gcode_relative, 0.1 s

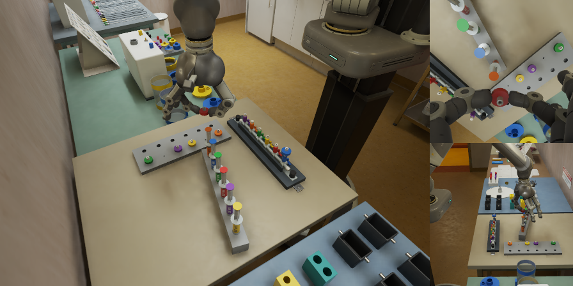R 588 123 191, 2 0 -100, 80 -59 1, 21, tips 0 -25 157, 30 95 176, 0 19 160, -30 95 176. Base. Camera 727 634 599, -22 -68 -70, -94 34 -4

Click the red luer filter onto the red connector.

G91 G1 X-25.2 Y10.6 Z0.4 A-0.1 B0.4 C0.9 S6.4
